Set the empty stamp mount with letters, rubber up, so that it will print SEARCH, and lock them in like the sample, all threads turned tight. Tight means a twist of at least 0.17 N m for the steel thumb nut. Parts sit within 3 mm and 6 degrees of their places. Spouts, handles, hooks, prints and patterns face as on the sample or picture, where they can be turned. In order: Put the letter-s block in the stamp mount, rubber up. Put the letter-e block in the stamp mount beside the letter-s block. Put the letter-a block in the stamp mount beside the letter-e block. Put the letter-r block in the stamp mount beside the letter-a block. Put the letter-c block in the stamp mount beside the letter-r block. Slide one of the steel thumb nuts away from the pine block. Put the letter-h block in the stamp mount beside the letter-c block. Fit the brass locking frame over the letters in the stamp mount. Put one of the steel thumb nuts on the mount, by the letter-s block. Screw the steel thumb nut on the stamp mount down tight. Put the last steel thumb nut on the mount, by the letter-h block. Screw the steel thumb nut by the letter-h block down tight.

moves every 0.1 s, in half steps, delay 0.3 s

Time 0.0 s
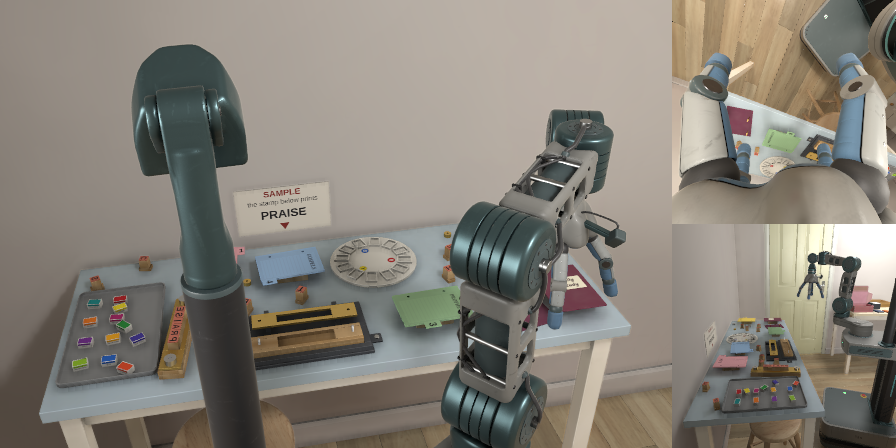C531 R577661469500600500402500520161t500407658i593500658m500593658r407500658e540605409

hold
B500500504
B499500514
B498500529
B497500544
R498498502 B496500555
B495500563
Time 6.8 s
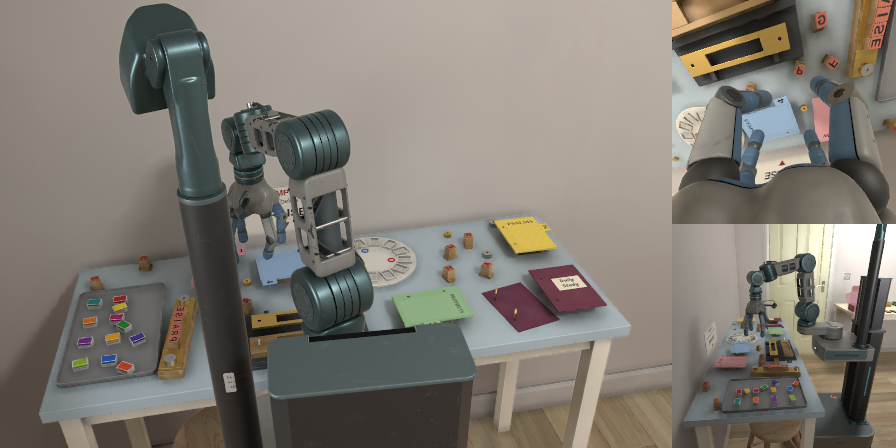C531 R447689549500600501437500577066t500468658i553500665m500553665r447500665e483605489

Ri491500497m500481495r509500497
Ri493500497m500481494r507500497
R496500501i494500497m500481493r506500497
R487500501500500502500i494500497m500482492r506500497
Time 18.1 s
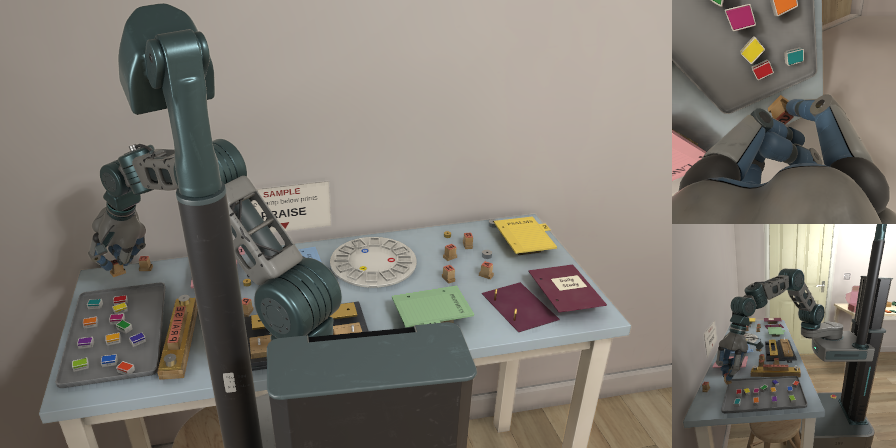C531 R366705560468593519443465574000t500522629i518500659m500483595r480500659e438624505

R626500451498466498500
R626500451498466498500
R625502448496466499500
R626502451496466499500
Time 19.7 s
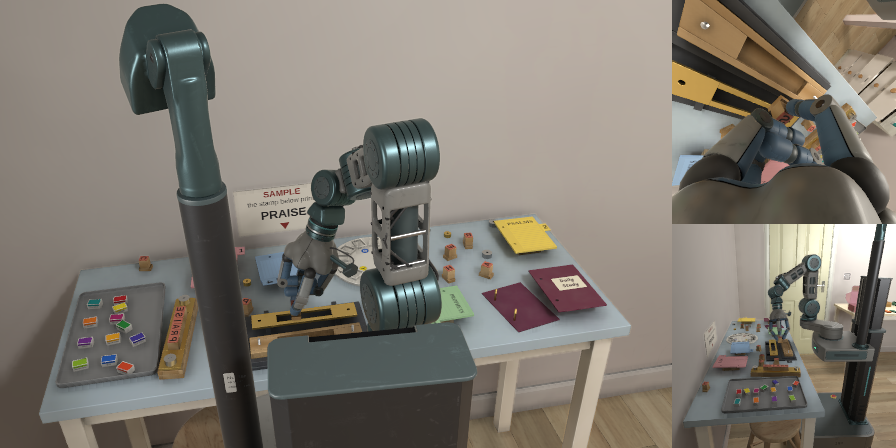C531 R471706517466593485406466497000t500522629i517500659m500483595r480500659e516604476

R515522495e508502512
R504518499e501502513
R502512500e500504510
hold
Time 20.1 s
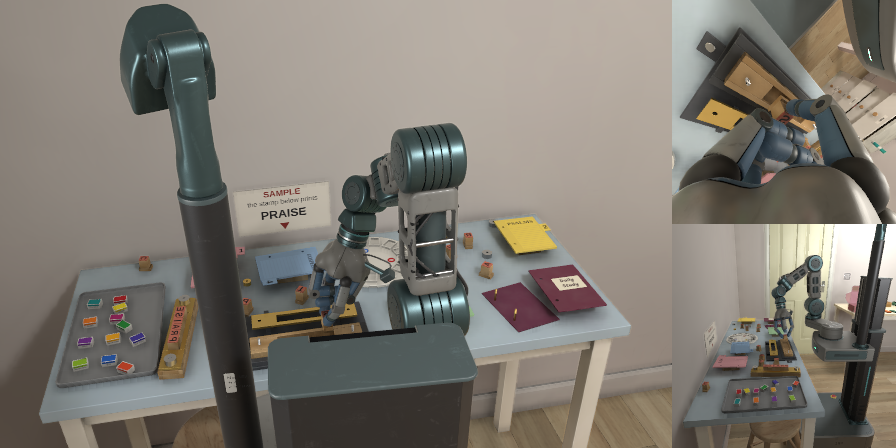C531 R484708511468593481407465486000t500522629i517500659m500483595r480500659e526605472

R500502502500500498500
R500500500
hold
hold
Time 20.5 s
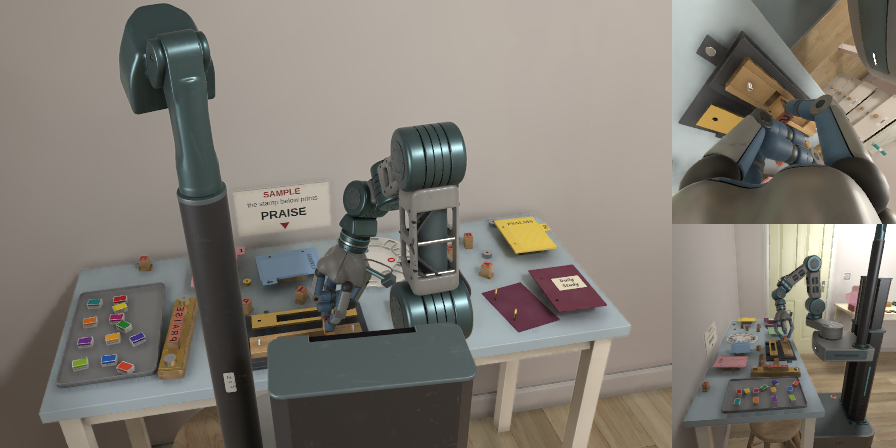C531 R485710511468593481407465486000t500522629i517500659m500483595r480500659e526605474

hold
R498500500504502501500
R498500500508504502500
R500500498510504502500
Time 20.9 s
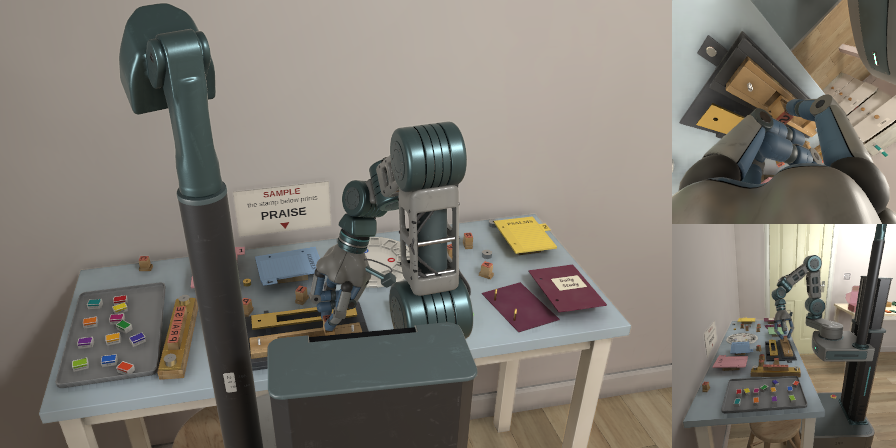C531 R485710511469593481407466486000t500522629i517500659m500483595r480500659e526605474

R500500498508504502500e513502478
hold
hold
hold
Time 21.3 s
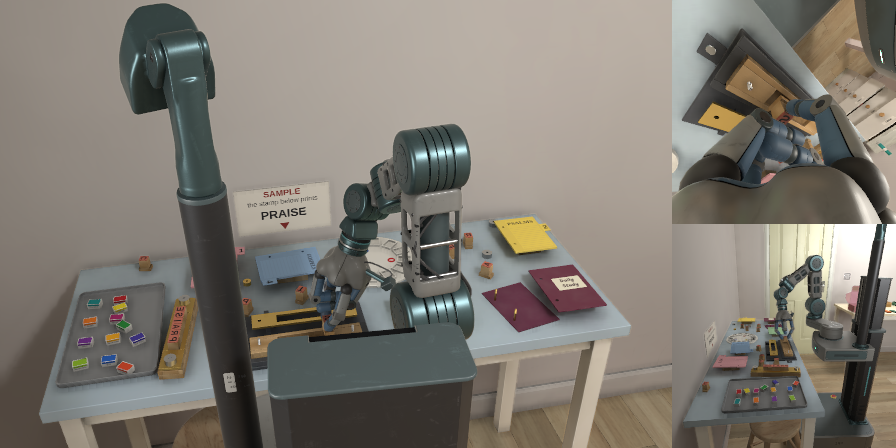C531 R484711511467594487407466486000t500522629i517500659m500483595r480500659e527605471

hold
R500498500502500500500
hold
R500500500500500500500
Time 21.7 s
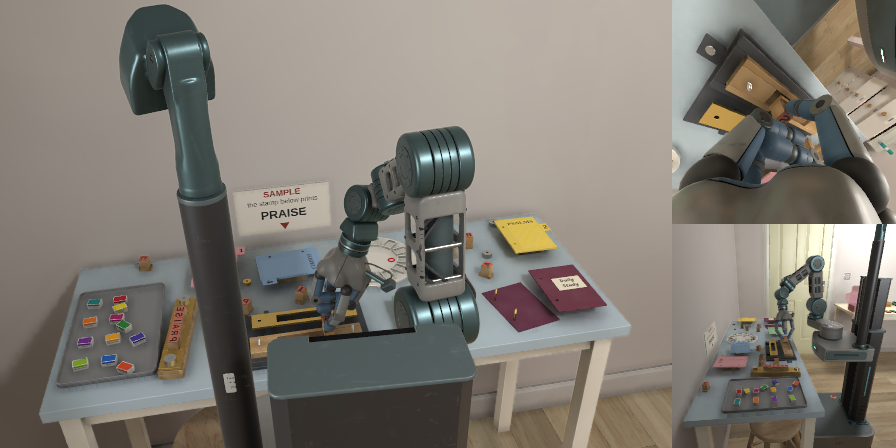C531 R484711511467594488407466487000t500522629i517500659m500483595r480500659e528605469

hold
R502502500
R502504500
R504508501502500500500
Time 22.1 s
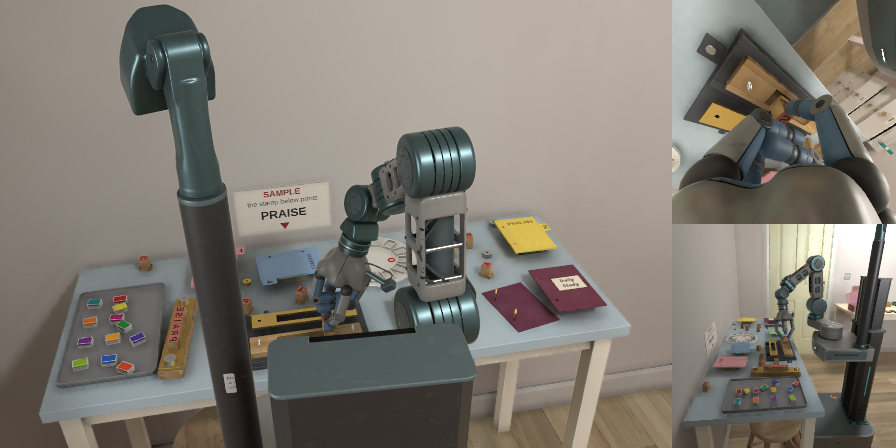C531 R484711511467594488407466487000t500522629i517500659m500483595r480500659e528605469

R504510501
R502512500
R500514500
R500514500
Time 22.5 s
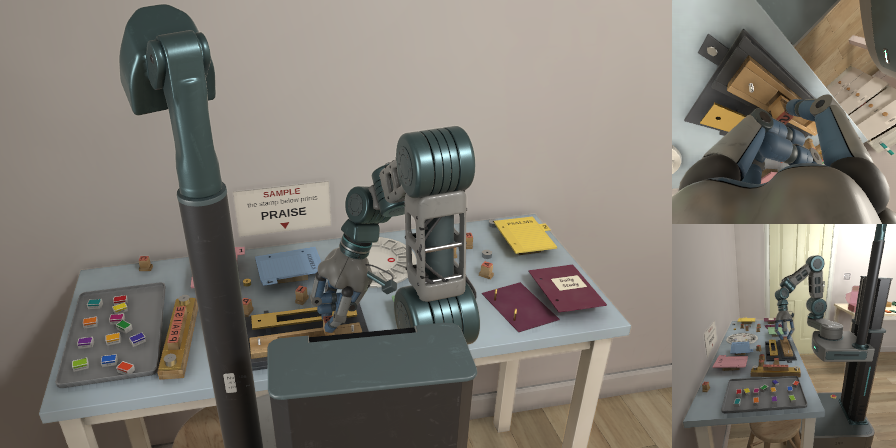C531 R485712512467594489407465486000t500522629i517500659m500483595r480500659e528605469

R500510500
R502508500
R502506500
hold
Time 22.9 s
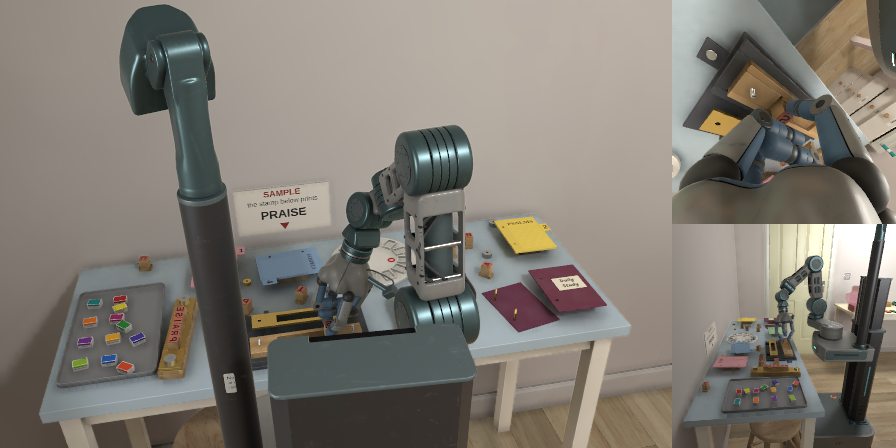C531 R485714511467594489407465486000t500522629i517500659m500483595r480500659e528605471

hold
hold
Ri503500500r497500500
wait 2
Ri503500500r498500500
Ri503500500r498500500
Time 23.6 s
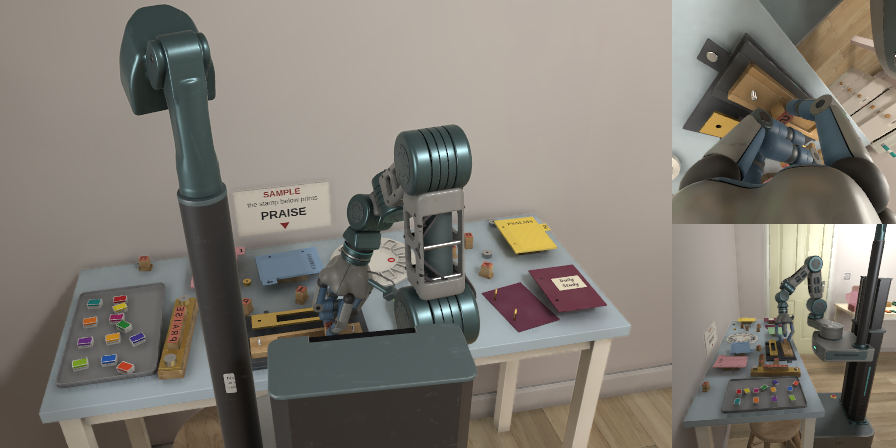C531 R485715512467594489407465486000t500522629i519500659m500483595r479500659e528605472

Rr497500500
Ri503500500
Ri503500500
Rr499500499
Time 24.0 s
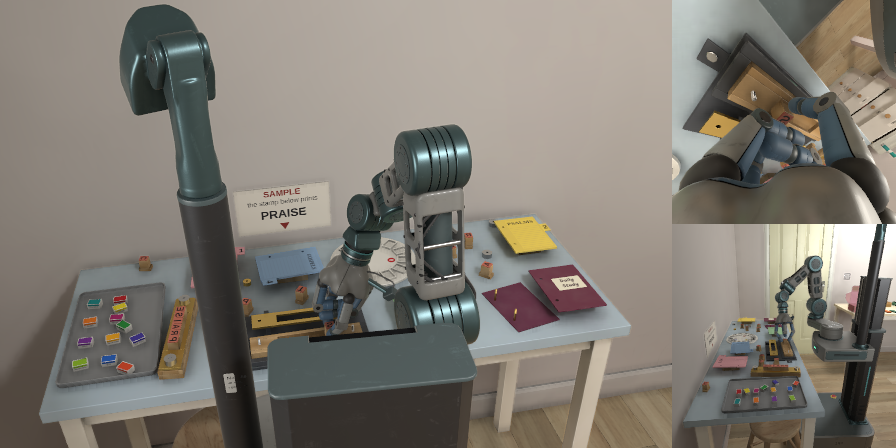C531 R485715512467594489407465486000t500522629i522500659m500483595r476500659e528605472

Ri501500499
Ri500500499r500500499
Rr501500499
hold
R502496500
R502488500
R500482500
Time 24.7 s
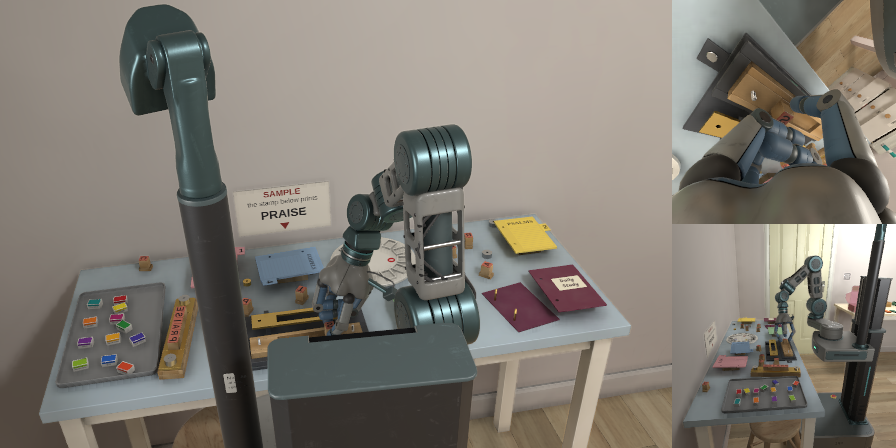C531 R485715512467594489407465486000t500522629i525500658m500483595r475500658e528605472

R500480500
R510472510500506498500
R528462529501514496500
R550464550501524494500e516502491
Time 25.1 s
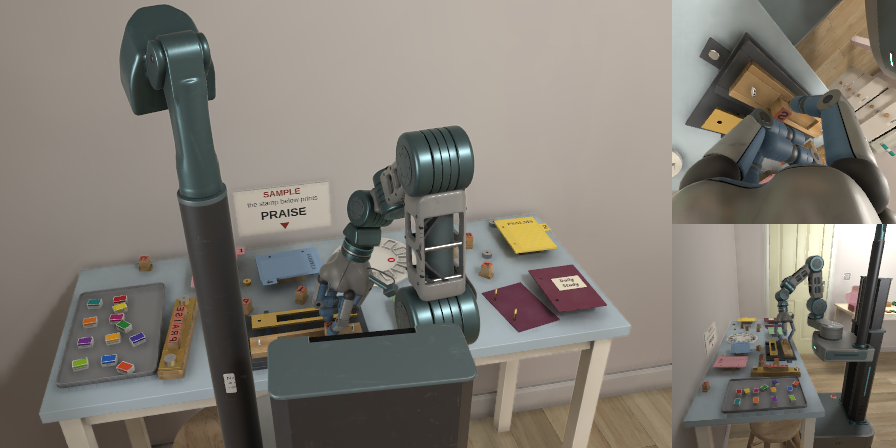C531 R485713512467594489407465486000t500522629i525500658m500483595r475500658e528605470

R569478573500534490500e516504510
R583492587501540488500
R587500596501544486500
R589500596501544486500
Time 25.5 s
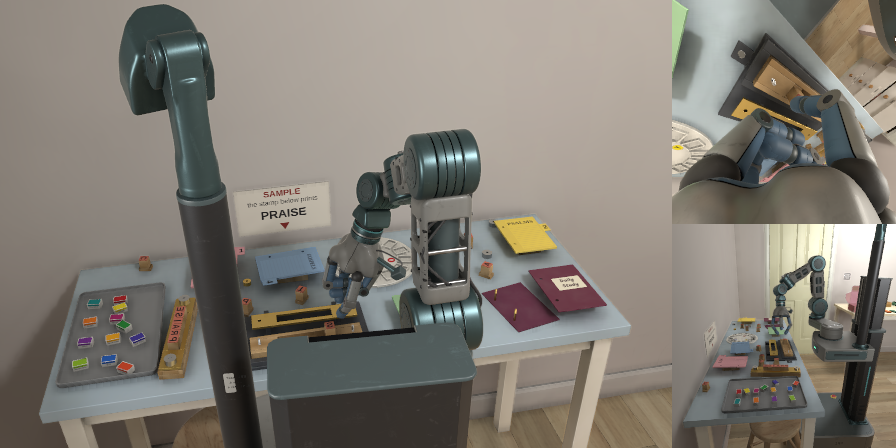C531 R493706520469595494405469498000t500522629i525500658m500483595r475500658e530605467

R589500594499544487500
R589502596499546487500
R586502598499546485500
R587500596497544485500
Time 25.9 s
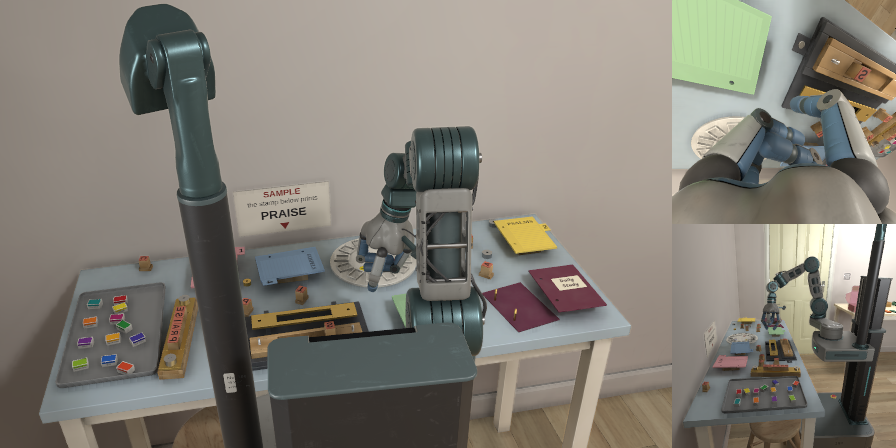C531 R512705539477597502407477528000t500522629i525500658m500483595r475500658e532607475

R587500596495544487500
R588502598494544488500
R588502598494544488500
R585500595494544488500
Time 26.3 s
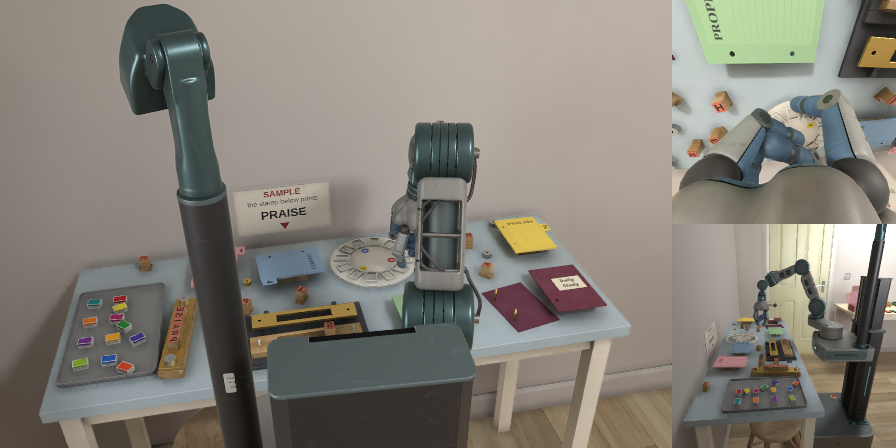C531 R531705559487599505419487557000t500522629i525500658m500483595r475500658e534611489

R580500592494542488500
R565502574494534490500
R540502548495522493500
R519506525499512496500
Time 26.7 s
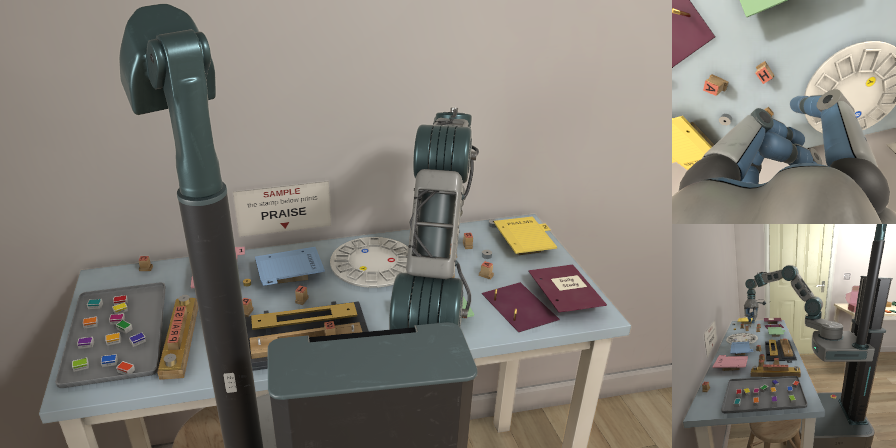C531 R552705582497600502444497583000t500522629i525500658m500483595r475500658e538623512

R506512512
R501514504
R500512502
R500508500
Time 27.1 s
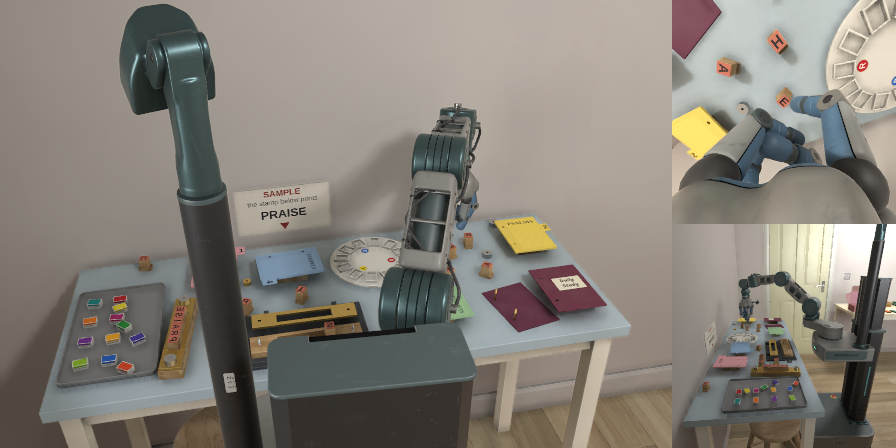C531 R558706588499600499453500588000t500522629i525500658m500483595r475500658e538629520

hold
hold
hold
R498504500
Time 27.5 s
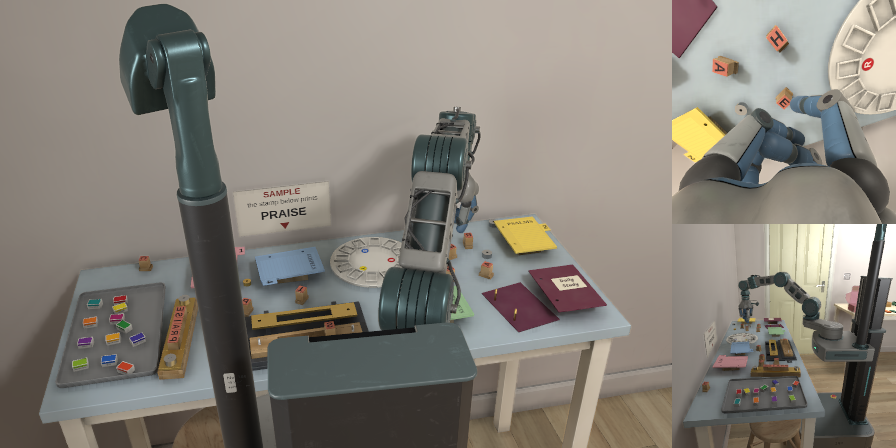C531 R558709588500600500453500588000t500522629i525500658m500483595r475500658e538630520

R498512502
R500526502
R500538502
R500544500
R498542500
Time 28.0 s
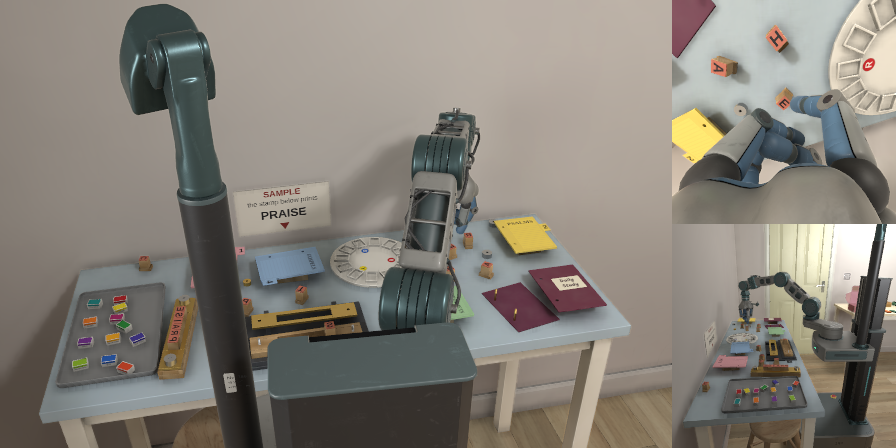C531 R558710589500600500453500588000t500522629i525500658m500483595r475500658e538631521

R498530500
R500518500
hold
R500502500
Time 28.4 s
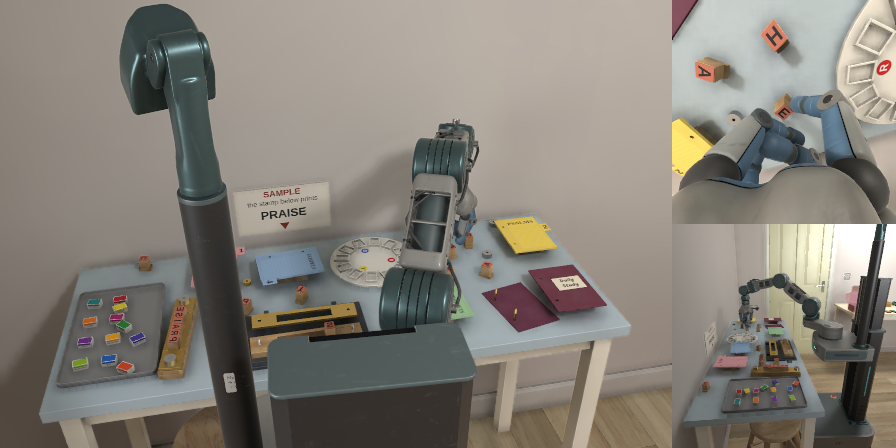C531 R558718589500600500453500588000t500522629i525500658m500483595r475500658e539633522

hold
hold
Ri497500500r503500500
hold
hold
